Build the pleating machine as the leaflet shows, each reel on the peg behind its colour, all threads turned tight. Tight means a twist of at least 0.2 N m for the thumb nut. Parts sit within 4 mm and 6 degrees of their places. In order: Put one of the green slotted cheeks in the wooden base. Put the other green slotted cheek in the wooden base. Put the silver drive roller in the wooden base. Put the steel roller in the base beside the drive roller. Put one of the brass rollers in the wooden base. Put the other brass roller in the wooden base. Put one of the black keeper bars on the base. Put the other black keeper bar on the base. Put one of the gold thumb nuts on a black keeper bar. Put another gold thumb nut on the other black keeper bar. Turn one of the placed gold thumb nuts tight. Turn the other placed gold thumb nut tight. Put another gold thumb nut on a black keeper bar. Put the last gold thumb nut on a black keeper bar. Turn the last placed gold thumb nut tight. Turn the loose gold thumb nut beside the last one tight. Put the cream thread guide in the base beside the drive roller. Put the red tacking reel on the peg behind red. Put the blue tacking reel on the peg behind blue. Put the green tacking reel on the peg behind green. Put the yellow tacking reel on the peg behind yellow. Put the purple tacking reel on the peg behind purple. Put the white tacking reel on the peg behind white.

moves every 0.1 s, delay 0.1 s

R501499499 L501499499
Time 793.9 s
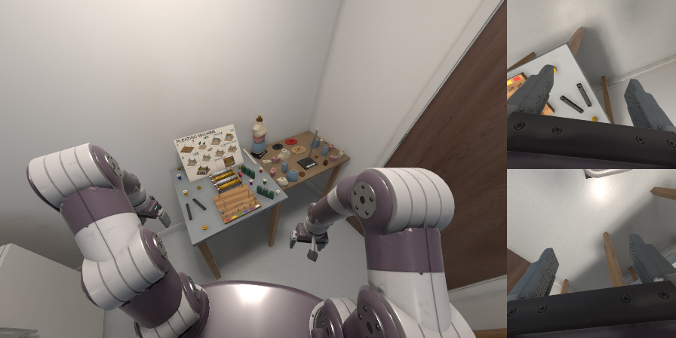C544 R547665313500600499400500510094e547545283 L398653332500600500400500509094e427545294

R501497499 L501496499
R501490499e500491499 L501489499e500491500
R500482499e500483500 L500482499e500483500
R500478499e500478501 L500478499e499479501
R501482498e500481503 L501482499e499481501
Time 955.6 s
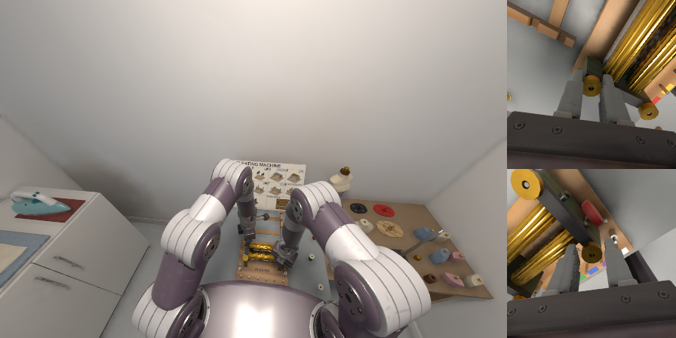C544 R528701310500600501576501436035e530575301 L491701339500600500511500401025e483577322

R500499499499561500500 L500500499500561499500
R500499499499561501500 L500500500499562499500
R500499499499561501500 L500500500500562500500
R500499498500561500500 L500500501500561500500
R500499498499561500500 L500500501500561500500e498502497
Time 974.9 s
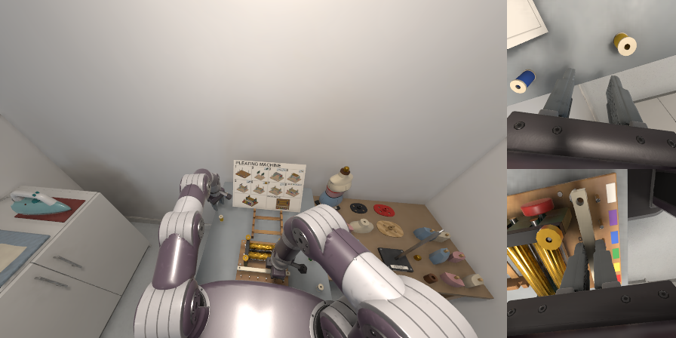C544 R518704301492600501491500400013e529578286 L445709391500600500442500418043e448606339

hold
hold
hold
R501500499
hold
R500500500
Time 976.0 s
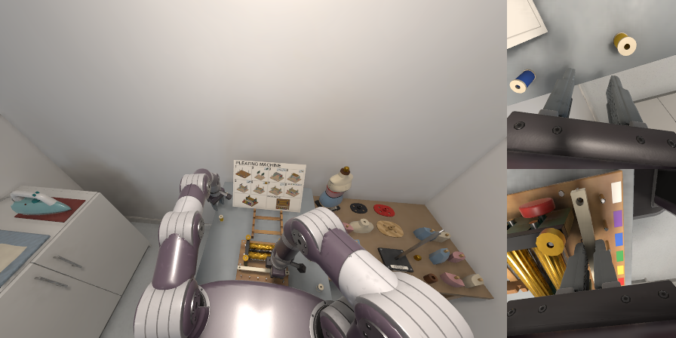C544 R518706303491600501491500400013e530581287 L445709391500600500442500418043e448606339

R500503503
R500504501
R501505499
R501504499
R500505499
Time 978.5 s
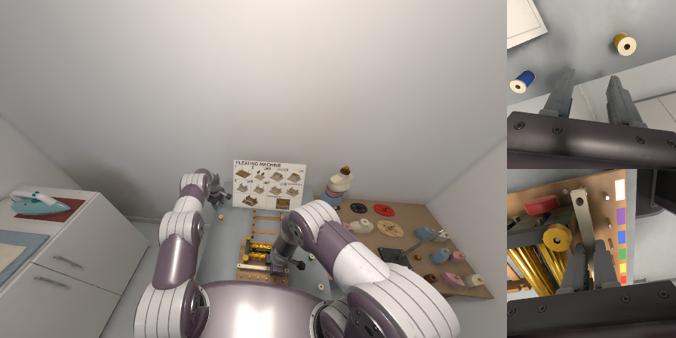C544 R518705304492600500490499400013e529580291 L445709391500600500442500418043e448606339

R501500499
R501501499501501501500
R501503499
R500504499
R500505499
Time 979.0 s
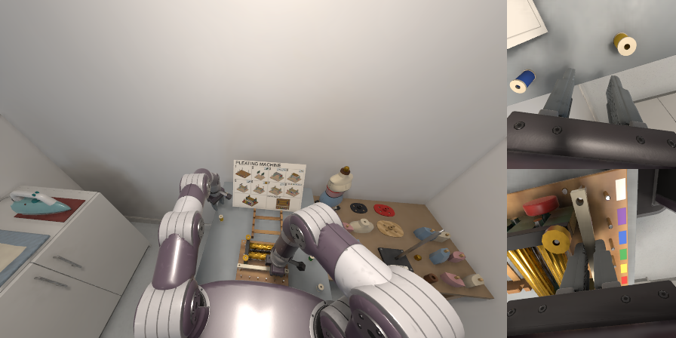C544 R518706304491600500490499401013e529581290 L445709391500600500442500418043e448606339

R500505500
R501505499
R501505499
R500504499
R500505500
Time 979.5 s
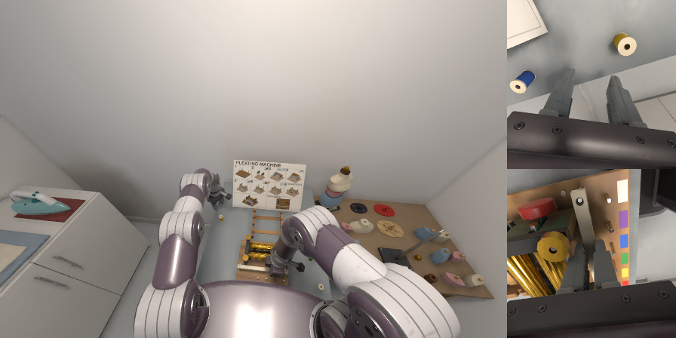C544 R518709304491600500490499401013e529584290 L445709391500600500442500418043e448606339

R501505499
R501504499
R500502499
hold
hold
hold
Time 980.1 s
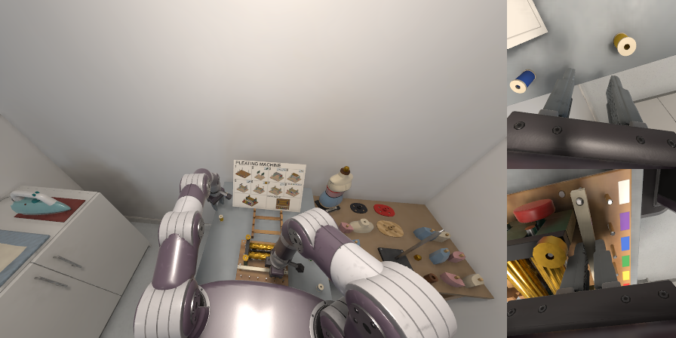C544 R518711305491600500490499401013e529586290 L445709391500600500442500418043e448606339

R500499499
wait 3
R500500499500500500510
R500500499500500500509
R501499499
R501493499
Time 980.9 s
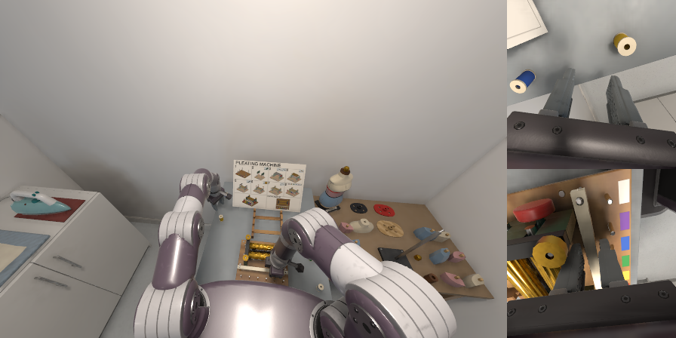C544 R518711304491600500490499401022e529586290 L445709391500600500442500418043e448606339

R501486499
R501476499
R501468499
R504466501499503500500
R509468505499508500500
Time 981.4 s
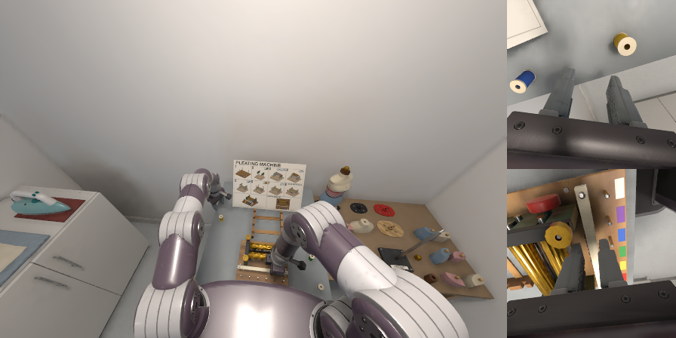C544 R518702305491600501490500401022e530577289 L445709391500600500442500418043e448606339

R521476514499515500500
R533486522498521499521
R543498529497528499500
R549507533496534500500
R552513535496538500500
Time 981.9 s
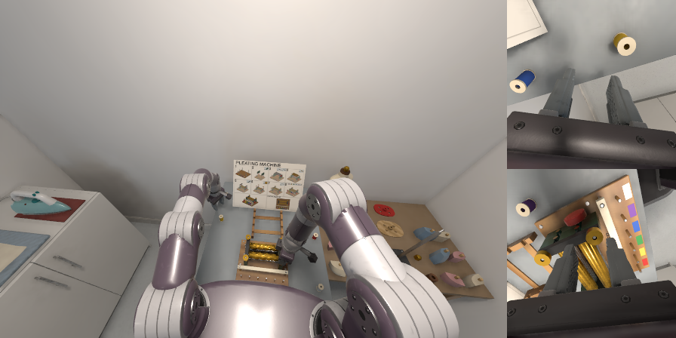C544 R530691314491600500461497408043e538566298 L445709391500600500442500418043e448606339

R552516534497540499500
R552517534497542499500
R551517534497541499500
R551518534497540499500
R549519534498537498500
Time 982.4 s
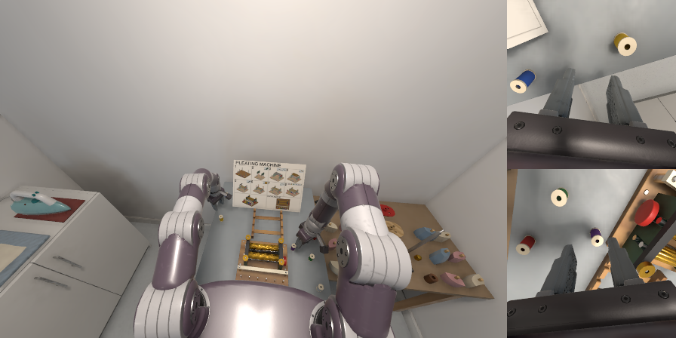C544 R556699332490600499410491457043e559574316 L445709390500600500442501418043e448605338

R545518530499531496500
R539517525500524493500
R529514518500517493500
R518511511501510495500
R509507506501505497500
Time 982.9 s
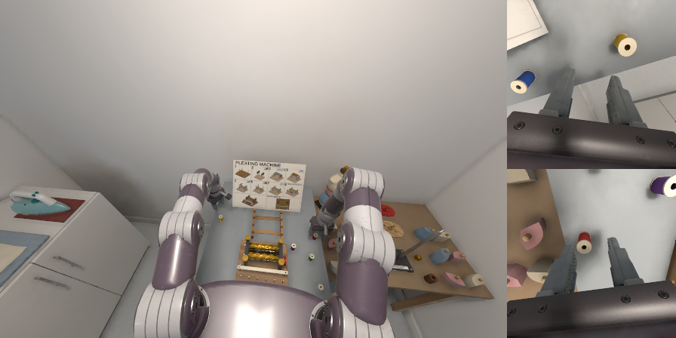C544 R577708346497600500400497506043e570585322 L445709390500600500442500418043e447605338

R503503502
hold
R500500498500500500500
R500499499
hold
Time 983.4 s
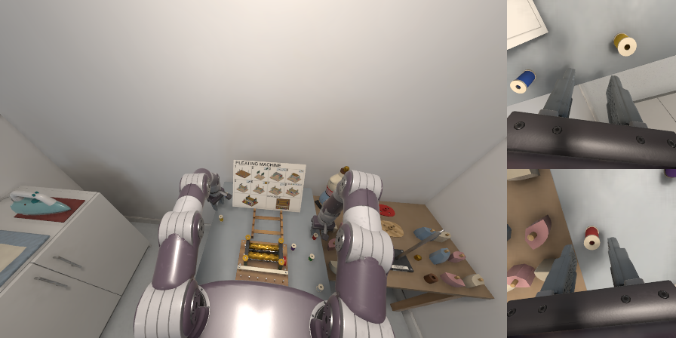C544 R580710348500600500401500510043e571588323 L445709390500600500442500418043e447605338

hold
R499506499
R499513499
R499519499
R500520499
R499517499
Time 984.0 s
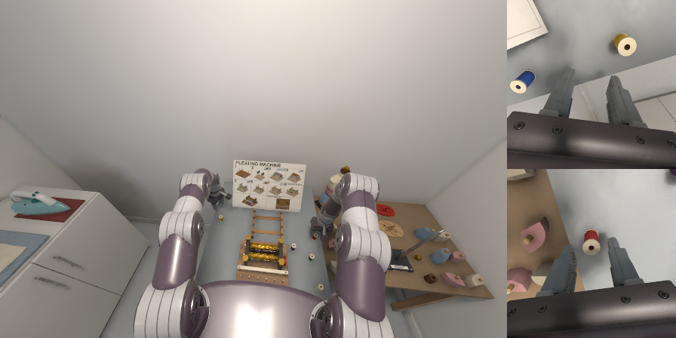C544 R579715348500600500401500510043e571593324 L445709390500600500442500418043e447605338

R499511499501500500467
hold
R500500499
R500500499
hold
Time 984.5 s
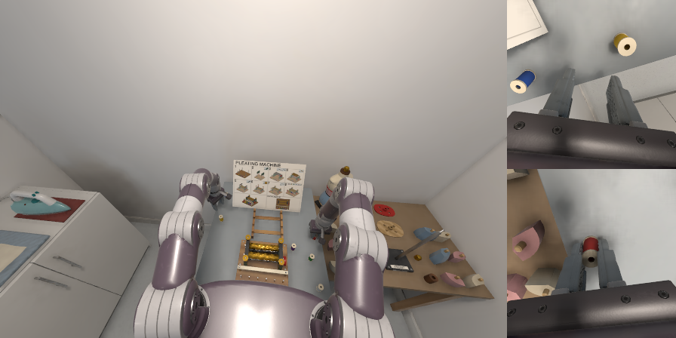C544 R579721348500600501400499510020e571597325 L445709390500600500442500418043e447605338

R500493498
R499485497
R494475489
R487469478
R479471465
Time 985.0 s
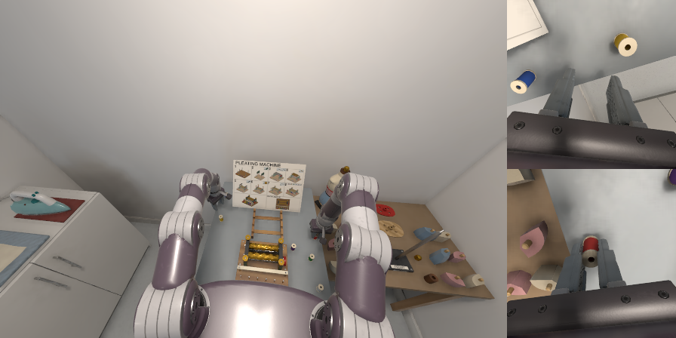C544 R577713345500600501401500510020e571591323 L445709390500600500442500418043e447605338

R472477455
R474485456
R479491464
R482495468499500501500
R481496467
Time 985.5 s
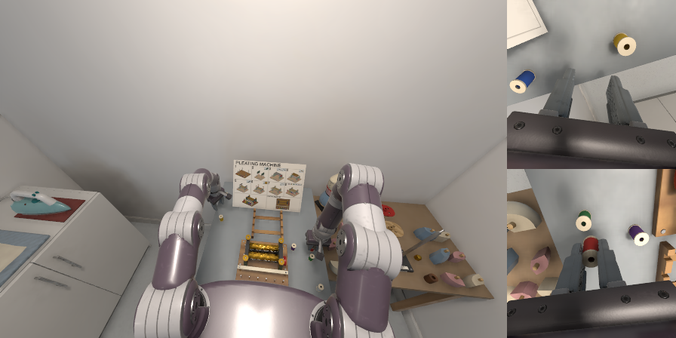C544 R566704325500600501401500510020e564578319 L445709390500600500442500418043e448606339

R477495460
R471494454
R463494452
R456495456
R449496465
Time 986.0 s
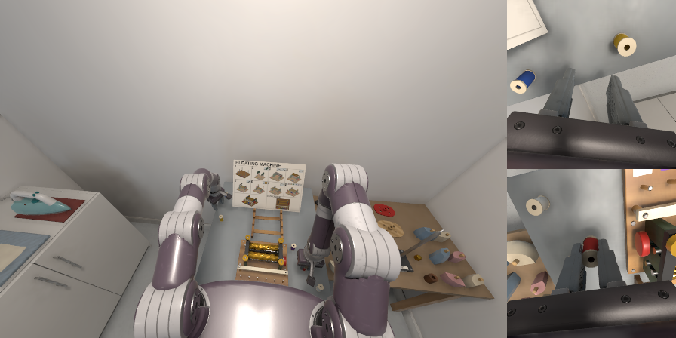C544 R550702304501600501401501510020e553576318 L445709390500600500442500418043e447606339

R443497475
R439498487
R437498497
R437499503
R436500506
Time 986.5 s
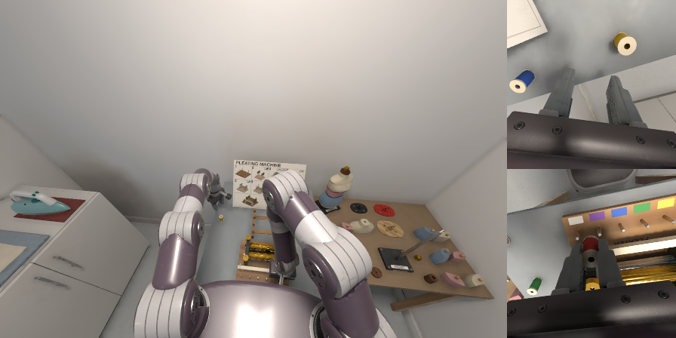C544 R521701296502600501401501510020e515576310 L445709390500600500442500418043e448606339

R437500508
R439500508
R447502507
R456503506
R468505505
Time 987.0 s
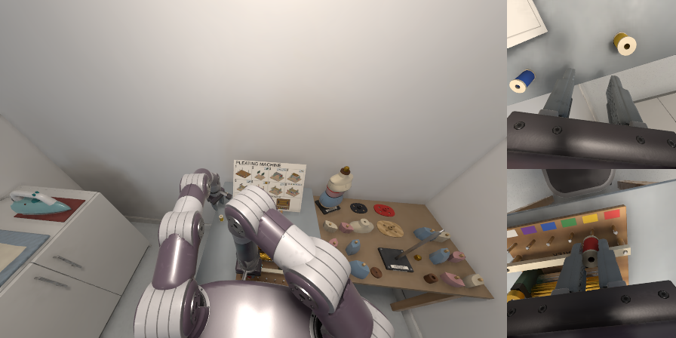C544 R491702299501600500401501510020e495574296 L445709391500600500442500418043e448606339

R478505504
R488503503
hold
hold
hold
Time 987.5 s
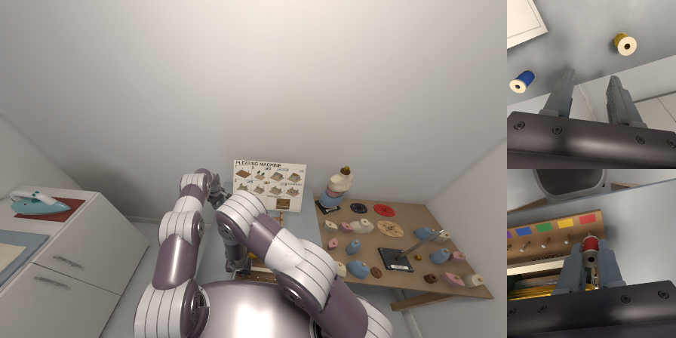C544 R483704301500600500401500510020e490577294 L445709391500600500442500418043e448606339

hold
R502501499
R503503499
R502505500
R501505500
R501505499
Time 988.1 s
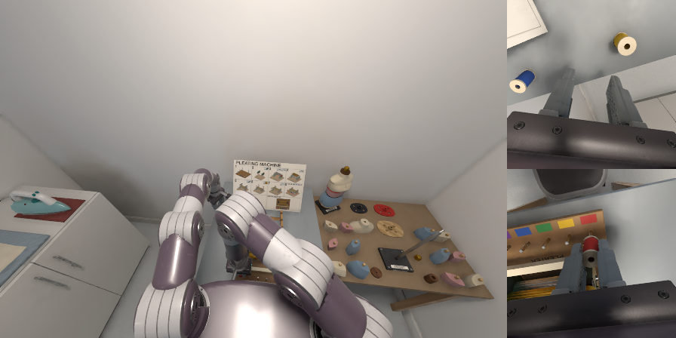C544 R483705301500600500401500510020e490578295 L445709391500600500442500418043e448606339

R501504499
R501504499
R501504499
R501505499
R500505499500500501500
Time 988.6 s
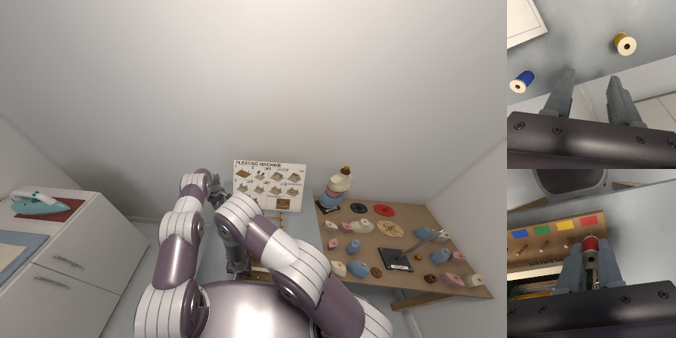C544 R484708301500600500401500510020e489581296 L445709391500600500442500418043e448606339

R500505499
R501504499
R501504499
R501504499
R501505499
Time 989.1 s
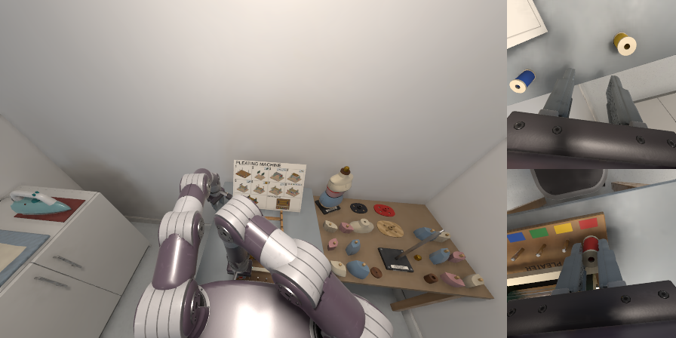C544 R483711301500600500401500510020e488584296 L445709391500600500442500418043e448606339

R501505499
R501504499
R501504499
R501505499
R500505499
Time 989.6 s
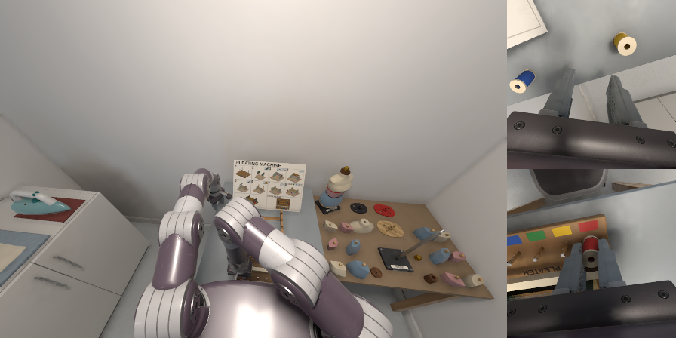C544 R484714301500600500401500510020e488587297 L445709391500600500442500418043e448606339

R500504499
R501504499
R501503499
hold
hold
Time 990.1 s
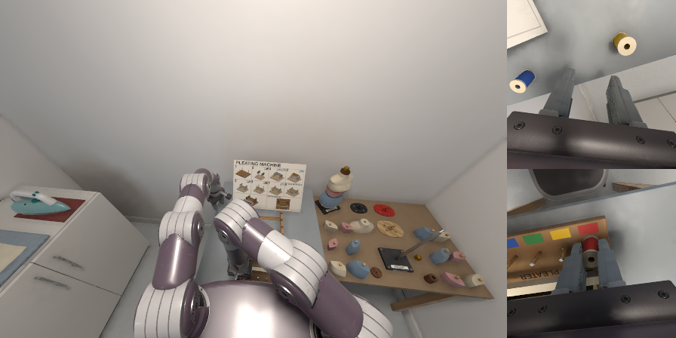C544 R483716301500600500401500510020e487589297 L445709391500600500442500418043e448606339

R501500499500500500510
R501500499500500500509
hold
hold
R500496499
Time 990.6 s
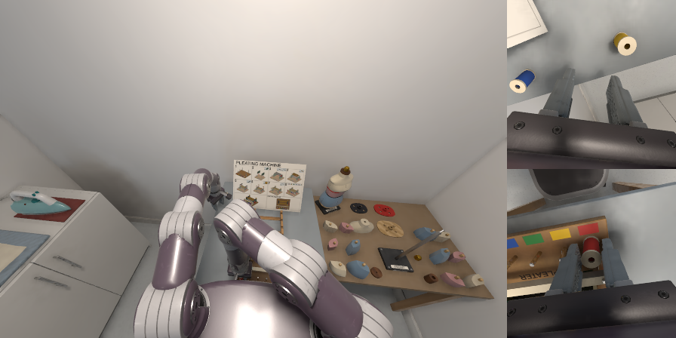C544 R484716301500600500401500510029e487589297 L445709391500600500442500418043e448606339

R500489499
R502482499
R506477499
R515476497
R530479495
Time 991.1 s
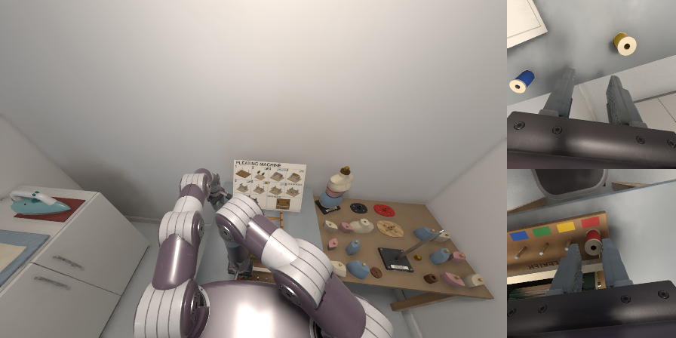C544 R485708301500600500401500510029e489583296 L445709391501600500442500418043e448606339

R544485493500500500514
R554491492
R559495492
R560498492
R561499492
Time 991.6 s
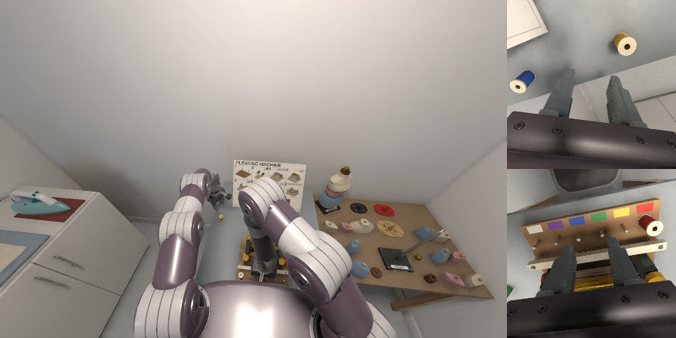C544 R510702298499600500401499510043e502576304 L445709391500600500442500418043e448606339

R560500493
R561501496
R560502502
R560503510501500498500
R556504521
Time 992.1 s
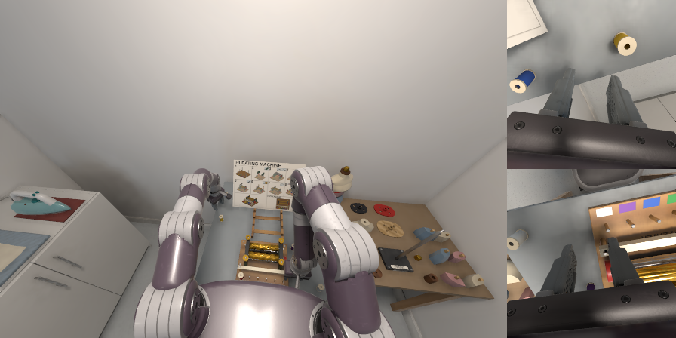C544 R540703297498600500401498510043e534580319 L445709390500600500442500418043e448606338

R551505530
R544506538
R536507541
R529507538
R523508530
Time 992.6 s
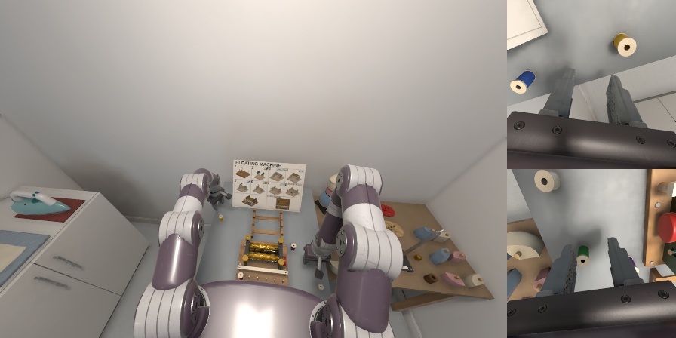C544 R563706314499600501400499510043e564579319 L445709390500600500442500418043e447606339

R515509519
R509508511500500499500
hold
hold
hold
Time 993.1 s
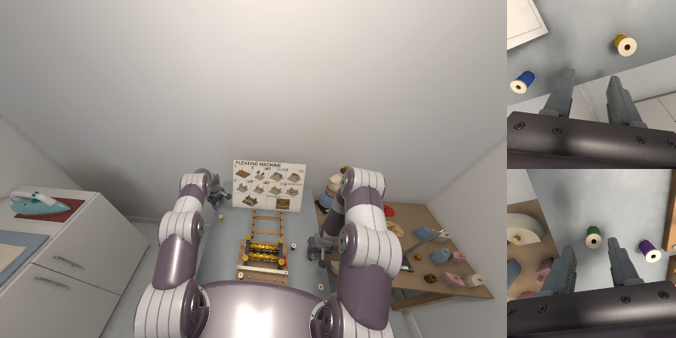C544 R569710322500600500400500510043e568583320 L445709390500600500442500418043e447605338

B502500500
B512500500
B526500500
B539500500
B546500501
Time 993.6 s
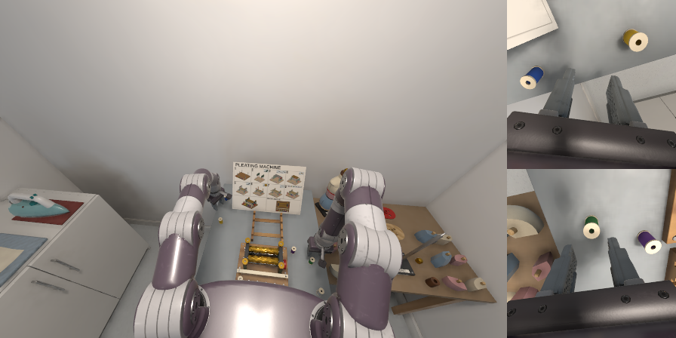C544 R569709323500600501400500510043e568583321 L445708392500600501442501418043e448606339

B548500501
B543500500
B532500500
B517500500
hold
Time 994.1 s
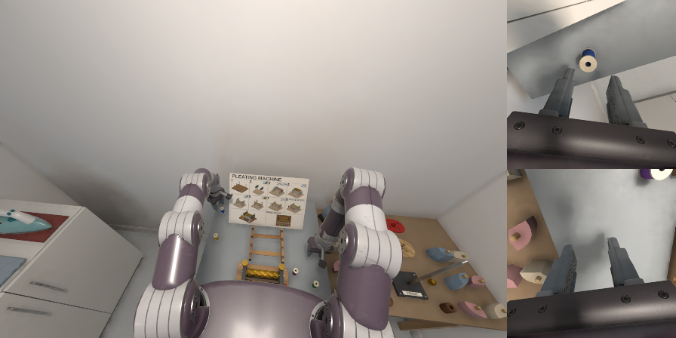C544 R569710320500600500400500510043e568582316 L444710389500600500442500418043e447605335

hold
hold
hold
hold
hold
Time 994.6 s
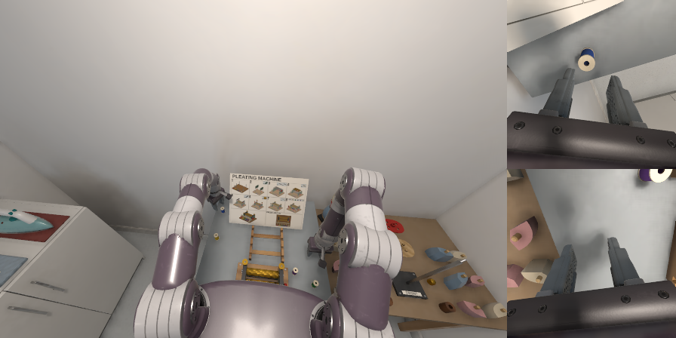C544 R569710322500600500400500510043e568583321 L445709391500600500442500418043e448606339

hold
hold
L506504496
L512511496
L512518497
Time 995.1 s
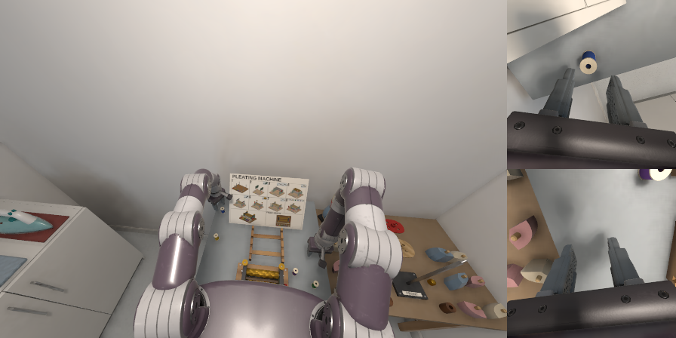C544 R569710322500600500400500510043e568583320 L446711390500600500442500418043e448606339

L507522497
L502518498
L500511498
L500504499
hold
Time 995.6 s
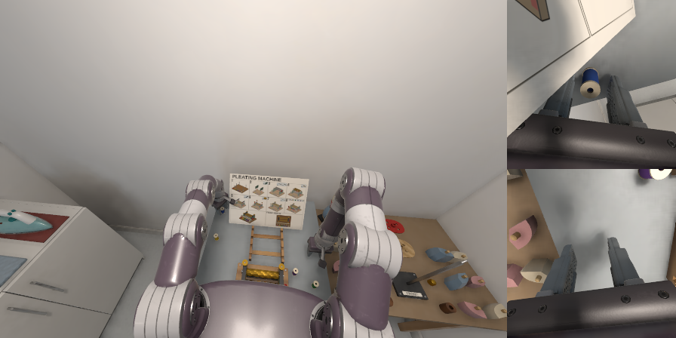C544 R569710322500600500400500510043e568583320 L449719389500600500442500418043e450614339

hold
L500499499500500500467
hold
hold
hold
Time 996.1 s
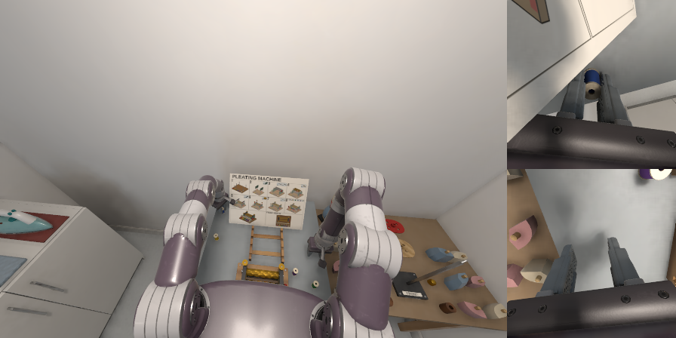C544 R569710322500600500400500510043e568583320 L449719389500600500442500418020e450615339

L499497499
L498491499
L497484499
L492483500
L489488500
L491493499
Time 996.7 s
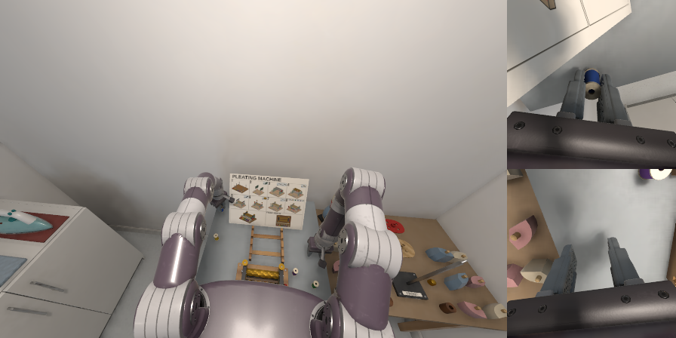C544 R569710322500600500400500510043e568583320 L447715390500600500442500418020e449610339

L496497499
hold
hold
B499500500
B491500500
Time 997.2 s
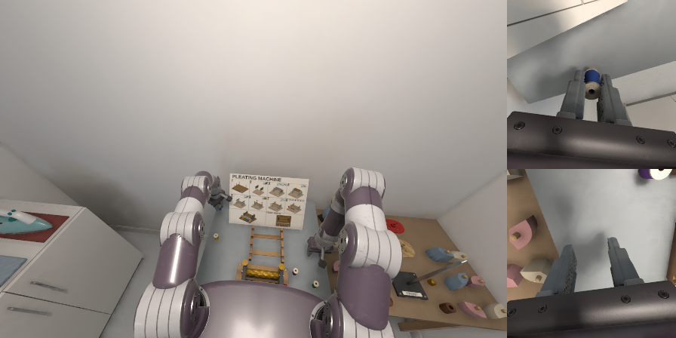C544 R569710322500600500400500510043e568583320 L445713390500600500442500418020e448609338

B476500500
B460500500
B450500499
B448500499
B456500500
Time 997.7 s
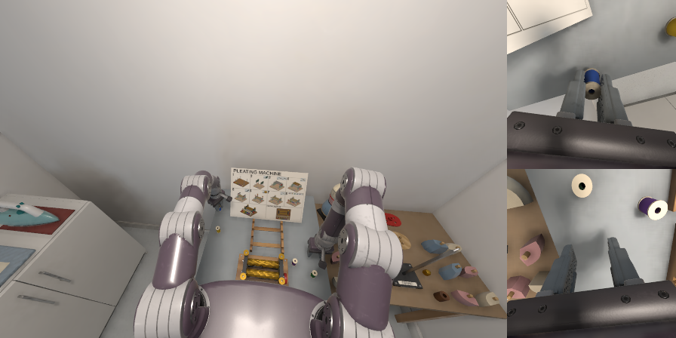C544 R569710320500600500400500510043e568582318 L445713388500600500442500418020e447607336

B468500500
B485500500
hold
hold
R500500501
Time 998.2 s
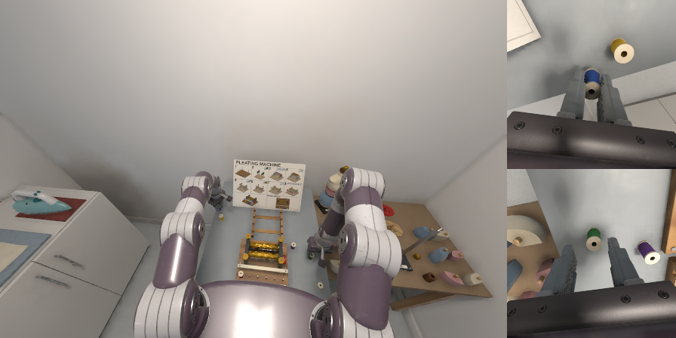C544 R569710323500600501400500510043e568583322 L445713391500600500442500418020e448609340

hold
hold
hold
hold
hold
